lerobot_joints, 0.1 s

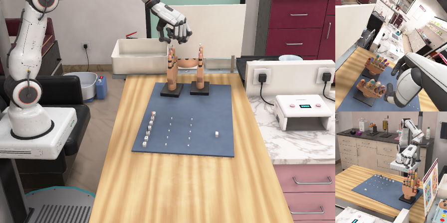R joints -40 16 82 -52 70 42, 620 354 256, 2 0 -100, 99 -17 1, 17, tips 24 40 155, 24 94 157, 9 62 105, -14 57 94, -30 55 84. Torso joints 434. Base. Camera 724 -1218 823, -8 86 -50, 100 8 -2
{"j1.pos": -40.0, "j2.pos": 16.1, "j3.pos": 81.7, "j4.pos": -51.9, "j5.pos": 70.1, "j6.pos": 41.8, "grip.pos": 12, "thumb_x.pos": 23.9, "thumb_y.pos": 40.0, "thumb_z.pos": 154.9, "index_x.pos": 24.3, "index_y.pos": 93.7, "index_z.pos": 157.0, "middle_x.pos": 8.8, "middle_y.pos": 62.3, "middle_z.pos": 105.2, "ring_x.pos": -13.9, "ring_y.pos": 56.8, "ring_z.pos": 93.9, "little_x.pos": -30.2, "little_y.pos": 55.4, "little_z.pos": 84.5, "t1.pos": 433.6, "forward.pos": 0.0, "left.pos": 0.0, "turn_left.pos": 0.0}

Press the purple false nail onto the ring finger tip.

{"j1.pos": -41.6, "j2.pos": 11.2, "j3.pos": 90.7, "j4.pos": -57.9, "j5.pos": 67.2, "j6.pos": 51.5, "grip.pos": 26, "thumb_x.pos": 20.4, "thumb_y.pos": 27.9, "thumb_z.pos": 162.6, "index_x.pos": 21.8, "index_y.pos": 106.1, "index_z.pos": 164.9, "middle_x.pos": 8.7, "middle_y.pos": 62.0, "middle_z.pos": 105.5, "ring_x.pos": -14.0, "ring_y.pos": 56.8, "ring_z.pos": 93.9, "little_x.pos": -29.9, "little_y.pos": 55.4, "little_z.pos": 84.6, "t1.pos": 433.5, "forward.pos": 0.0, "left.pos": 0.0, "turn_left.pos": 0.0}
